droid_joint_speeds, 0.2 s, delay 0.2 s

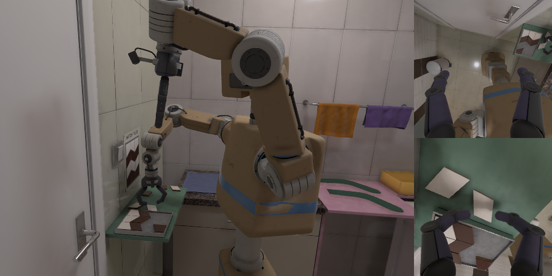R joints 103 39 -125 106 -62 3 -35, 372 -305 25, 0 0 -100, -99 -16 0, 41, tips 0 -29 130, 0 29 131. L joints 161 13 -147 66 79 115 14, 333 197 513, 15 0 -99, 0 -100 0, 126, tips 0 75 146, 0 -74 147. Torso joints 682. Base. Camera 329 816 604, -18 -96 -22, -98 17 4

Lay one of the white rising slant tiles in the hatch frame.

[-0.13, 0.00, -0.02, -0.10, 0.11, -0.03, -0.13, 0.67, 0.000, 0.000, 0.000, 0.000, 0.000, 0.000, 0.00, 0.00, 0.00, 0.00, 0.00, 0.00, 0.00, 0.00, 0.000, 0.000, 0.000, 0.000, 0.000, 0.000, 0.000, 0.000, 0.000, 0.00]
